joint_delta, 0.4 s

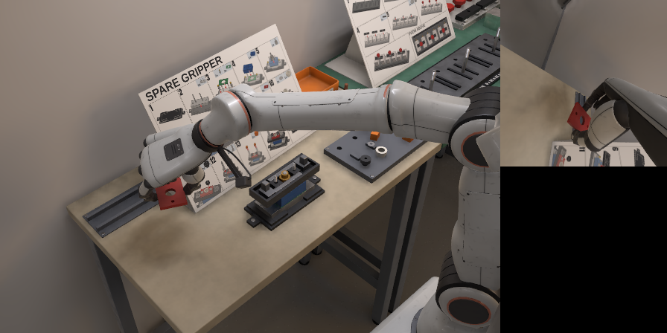R joints -26 2 103 6 36 -67, 610 294 109, 39 -16 -91, 41 91 2, 32, tips 21 30 177, 21 104 178, 9 64 89, -15 61 79, -31 59 72. Torso joints 345. Base. Camera -168 690 942, 58 -46 -67, -65 -76 -4

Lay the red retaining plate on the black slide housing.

R470366611220532864485t500513498i501487498m500499501r500501500l501500500 B500500500
